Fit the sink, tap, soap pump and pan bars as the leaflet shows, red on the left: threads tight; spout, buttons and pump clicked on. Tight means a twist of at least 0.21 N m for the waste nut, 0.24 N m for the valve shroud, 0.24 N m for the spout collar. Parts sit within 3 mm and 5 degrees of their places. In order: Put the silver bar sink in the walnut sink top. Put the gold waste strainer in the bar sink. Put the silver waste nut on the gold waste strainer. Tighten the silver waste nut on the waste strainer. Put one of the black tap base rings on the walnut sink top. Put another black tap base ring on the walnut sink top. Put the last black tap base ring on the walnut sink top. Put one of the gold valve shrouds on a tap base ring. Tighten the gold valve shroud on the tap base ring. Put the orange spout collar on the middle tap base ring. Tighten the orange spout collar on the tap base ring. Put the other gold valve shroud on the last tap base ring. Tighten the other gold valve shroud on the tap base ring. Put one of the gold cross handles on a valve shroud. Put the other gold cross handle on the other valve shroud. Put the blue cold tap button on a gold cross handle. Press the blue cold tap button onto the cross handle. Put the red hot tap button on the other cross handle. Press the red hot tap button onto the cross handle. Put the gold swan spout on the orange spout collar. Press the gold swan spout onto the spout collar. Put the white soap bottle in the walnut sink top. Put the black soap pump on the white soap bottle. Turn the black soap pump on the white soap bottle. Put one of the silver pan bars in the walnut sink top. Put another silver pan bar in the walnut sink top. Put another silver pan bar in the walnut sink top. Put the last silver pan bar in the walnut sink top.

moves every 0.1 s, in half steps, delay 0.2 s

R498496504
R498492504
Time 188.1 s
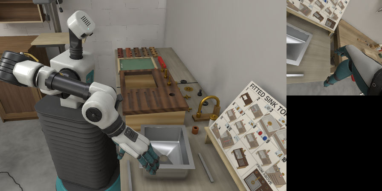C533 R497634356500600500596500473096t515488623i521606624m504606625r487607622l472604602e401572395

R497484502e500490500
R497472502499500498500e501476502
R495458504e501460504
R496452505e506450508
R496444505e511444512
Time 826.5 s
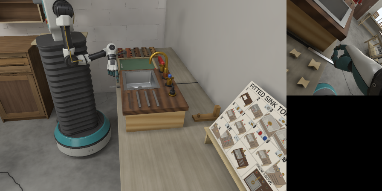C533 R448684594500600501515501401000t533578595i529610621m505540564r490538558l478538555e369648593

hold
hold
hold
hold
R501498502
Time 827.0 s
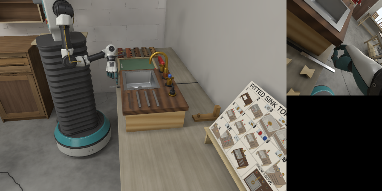C533 R448684588500600500515500401000t533578595i529610621m505540564r490538558l478538555e369646586

R504500502
hold
hold
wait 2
Rt499494508i499500501m500499504
Rt497473523i497498502m500499522r500500501
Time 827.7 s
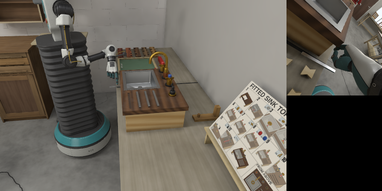C533 R448684588500600500515500401000t533578595i529610621m505540564r490538558l478538555e369646586

Rt490439531i496497503m500526552r500501503l501500501
Rt487427521i496496502m501560554r500502506l501500502
Rt485437505m501559534l501501504
Rm501543508
hold
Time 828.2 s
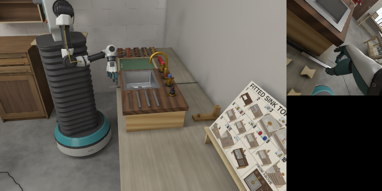C533 R448684588500600500515500401065t522512627i525606624m506578624r490539563l479538556e369646586

Rm500508499r500501501
Rr500501501l500501501
Rm500501500
R501500502t500506501i500490501m500492500r500500501
R504510502t500511501i500483501m500487500
R510522503500498500500t500514501i500485501m500488500
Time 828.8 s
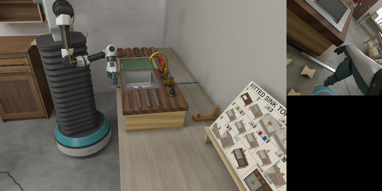C533 R448684588500600500515500401096t515488623i524606624m506606625r490540566l478539559e369646586

R512530503t500512500i500487500m500488500
R515532504500496500500t500512500i500487500m500488500
R514530502t500512500i500488500m500488500
R511528502t500512500i500488500m500488500
R508524504t500511500i500488500m500488500
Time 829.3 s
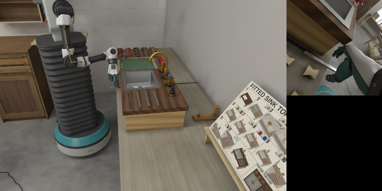C533 R450690588500600500516500401064t515506624i524582625m506587625r490540566l478539560e370647587

R505520504t500510500i500495500m500488500
R502510503t500510500i500495500m500490500
Rt500508500i500497500m500495500
R501498502t500504500m500497500
hold
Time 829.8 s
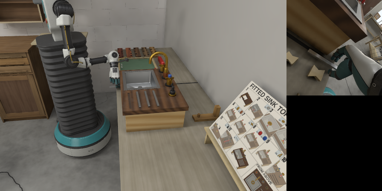C533 R452696588500600500517500401030t515523625i524568625m506568625r490540566l478539560e371647589

Rt500501500i500499500
Rt500505500i500495500m500495500
hold
Rt500505500i500495500m500495500
Rt500505500i500495500m500495500
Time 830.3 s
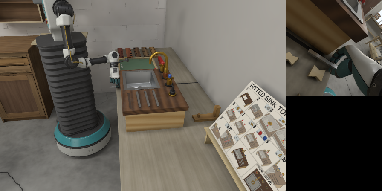C533 R453696588500600500517500401018t515530625i524563625m506563625r490540566l478539560e371647589

Rt500505500i500495500m500495500
Rt500503500i500494500m500495500
Rt500505498i499498499m500498499
Rt501513495i498495497m500496497r500500498l501500498
Rt502521492i498492496m500493495r500500497
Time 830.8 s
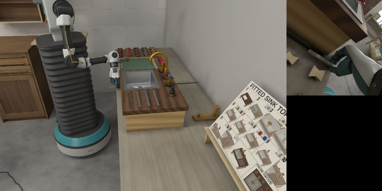C533 R453696588500600500517500401009t515533625i524557626m506557626r490540566l478539560e371647589

Rt502521492i498491496m499491495r500500497l501500497
Rt502519493i498490497r500500497
Rr500500497l501500498
Rm500491496r500500497l500500498
Rr500500497l500500498
hold
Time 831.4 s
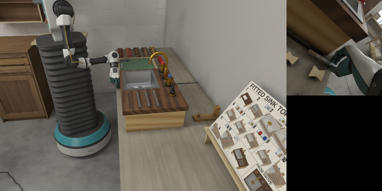C533 R453697588500600500517500401007t515535624i523557625m506558625r490540562l479539556e371647589

Rr500501497l500501498
hold
R500496503
Rr500501499l500501498
hold
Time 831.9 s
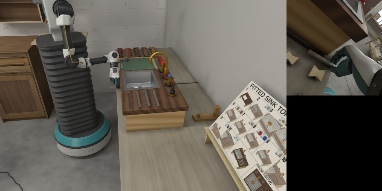C533 R453696588500600500517500401007t515535624i523557626m506558625r490541558l478540553e371647589

hold
R495482504r499501499
R490464507
R485438514500494500500
R487418522500484500500
R501402537502460499500
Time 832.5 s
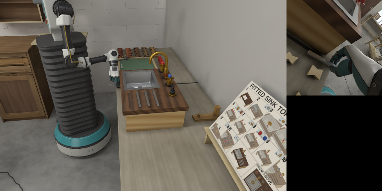C533 R451692589500600500517500401007t515535624i523557626m506557625r490542556l478541551e371647589

R521396552502440499500
R543400560502426499500
R559402565502424499500
R576410568502426499500
R589412568503428498500
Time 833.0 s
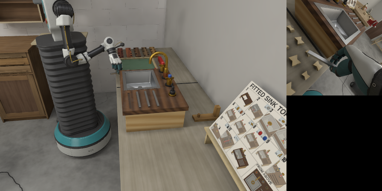C533 R456669599500600502557501418007t515535624i523557626m506557625r490542556l478541551e370648591

R594420564502434499500
R593428560502440499500
R575444549502454499500
R553458533502468499500
R526476518502484499500
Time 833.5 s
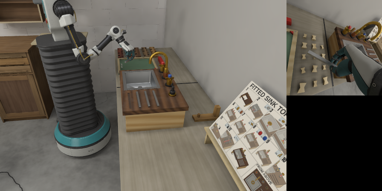C533 R477650615499600503592502461007t515535624i523557626m506557625r490542556l478541551e390646597

hold
hold
hold
hold
hold
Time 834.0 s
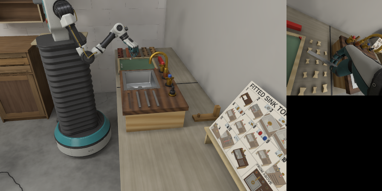C533 R482647618499600504595502470007t515535624i523557626m506557625r490542556l478541551e398643598

R497498502
hold
hold
hold
B500498497
B500493488
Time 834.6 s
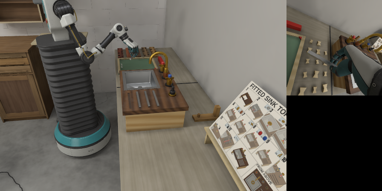C533 R482647618500600504595502470007t515535624i523557626m506557625r490542556l478541551e398643598

R497496500 B500485476
B500476463
B499468452
B498462442
B498458434
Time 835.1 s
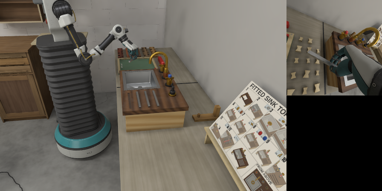C533 R482647601500600503593501462007t515535624i523557626m506557625r490542556l478541551e397643589

B497455428
B497452424
B497451423
B497452424
B497454428
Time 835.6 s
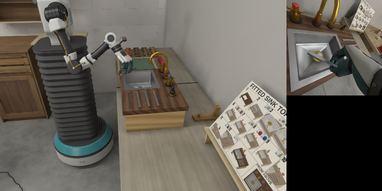C533 R474647543501600504580502439007t515535624i523557626m506557625r490542556l478541551e389643557

B497457433
B498462440
B499468448
B499475460
B499483473
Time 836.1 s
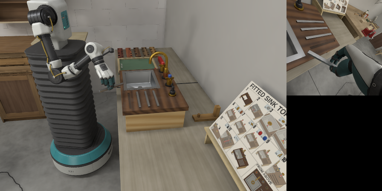C533 R451647493502600504562502421007t515535624i523557626m506557625r490542556l478541551e372644527

B500491485
hold
hold
hold
Rt503518493i499490495r500501499
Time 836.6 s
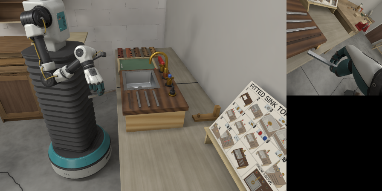C533 R443647481502600503556502417007t515535624i523557626m506557625r490542556l478541551e365644518

hold
hold
hold
hold
hold
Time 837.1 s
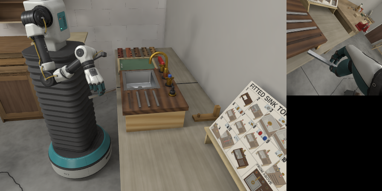C533 R443647480502600503556502417007t515535624i525557625m506557625r490543556l478541551e365643517

R515498504500488500500
R532500503500474500500
R554502502500458497500
R568502504500446497500
R579504505500438497500
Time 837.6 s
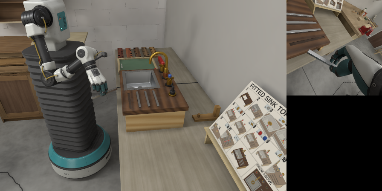C533 R447647481501600503565502424007t515535624i525557625m506557625r490543556l478541551e366643517

R584504504500434497500
R585506506502432496500
R584504504502434496500
R579502505502436496500
R572502506500442497500
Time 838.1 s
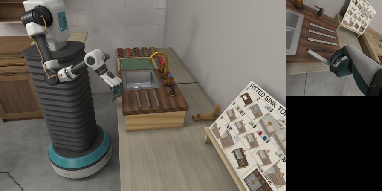C533 R465650482501600505593501463007t515535624i525557625m506557625r490543556l478541551e375638510

R559504505499452496500
R545508506499464496500
R525518503499478496500
R510526503499490496500
R500520503
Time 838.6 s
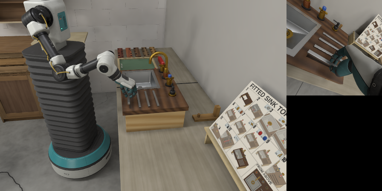C533 R482652482500600506600499509007t515535624i525557625m506557625r490543556l478541551e389629507

hold
hold
hold
hold
hold
R497494502
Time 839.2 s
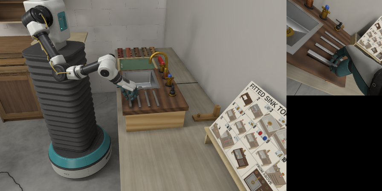C533 R483656482502600505599498511007t515535624i525557625m506557625r490543556l478541551e389630508

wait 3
R497500500500498503500
R496506498
R497506500
R498504501
R500502503
R500502503
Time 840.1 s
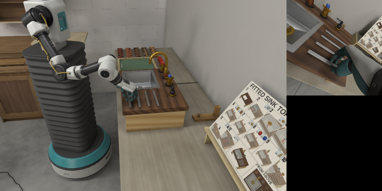C533 R482658482500600505599499512007t515535624i525557625m506557625r490543556l478541551e389629508

R500500503
R500498503
hold
hold
hold
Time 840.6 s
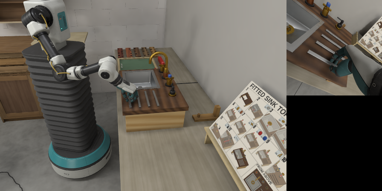C533 R483659482500600505599499512007t515535624i525557625m506557625r490543556l478541551e389630508

Rt502509497i499495498m499495498
R497492502t500501500i500499500m500499500
R497486502t500498500i500502500m500502500
R497478502t500496500i500504500m500504500
R497464502t500490500i500511500m500512500r500499502l500499501
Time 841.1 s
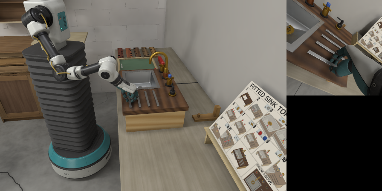C533 R483659482501600505599499512008t515534624i525557625m506558625r490543556l478541551e389630508

R495448504t500479500i500522500m500522500r501497503l501497503
R478424511t500475500i499527500m500526500r500498506l501498505
R456406521t500481500i499520500m500519500r500499504
R424408532
R402422539r500500502l500501503
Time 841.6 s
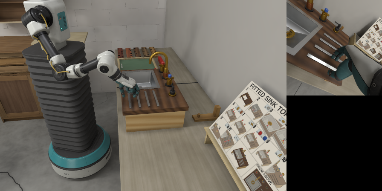C533 R481649482501600505599499512050t515515624i525579625m506580625r490540559l479539554e389628506

R391434542r500500502
R400440540r500500502l500500503
R423454534r500500502
R445468527r500500502
R472484516r500500502
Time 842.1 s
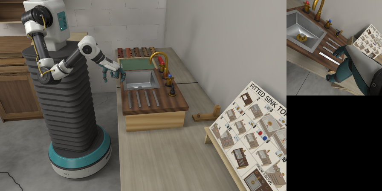C533 R462632489501600504599498512070t515504624i524589625m506589625r490540563l478540558e372629495

hold
R501496504
hold
hold
R519510496498500501500
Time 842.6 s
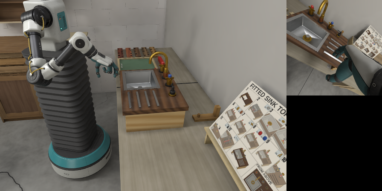C533 R452627493501600505599499512070t515504624i524589625m506589625r490540566l478539559e364626488

R544524489
R575540483496500501500
R596550478494498499500
R603556474493498500500
R598554474493498500500
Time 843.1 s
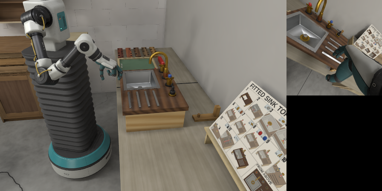C533 R460631491500600504599499512070t515504624i524589625m506589625r490540566l478539559e373630496

R576540480
R550528487
R525512493496500498500
hold
hold
